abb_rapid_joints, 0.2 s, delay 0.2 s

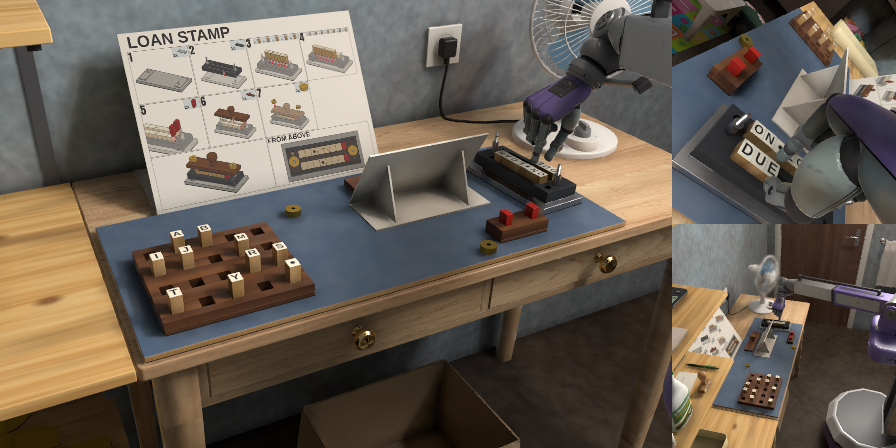R joints 21 82 253 38 -97 -119, 717 -138 75, 8 7 -99, -11 99 6, 1, tips 15 33 121, 15 66 123, 7 33 70, -7 29 64, -17 31 56. Torso joints 635. Base. Camera -160 612 566, 80 -33 -50, -38 -93 1
MoveAbsJ [21.0,81.8,253.3,37.9,-97.2,-119.3], vmax, fine, tool0;
g_MoveTo 1.5;
Set_thumb [15.0,33.0,121.5];
Set_index [15.4,66.0,122.7];
Set_middle [6.8,32.9,70.2];
Set_ring [-7.3,28.8,64.3];
Set_little [-16.6,31.3,55.8];
Set_torso [634.9];
Set_base [0.0,0.0,0.0];

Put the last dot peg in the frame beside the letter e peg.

MoveAbsJ [15.5,84.1,168.4,40.2,-85.4,-101.4], vmax, fine, tool0;
g_MoveTo 9.0;
Set_thumb [15.0,27.3,121.5];
Set_index [15.3,68.7,122.8];
Set_middle [6.4,34.3,82.4];
Set_ring [-8.3,29.8,70.8];
Set_little [-17.7,31.5,66.2];
Set_base [0.1,0.1,0.0];
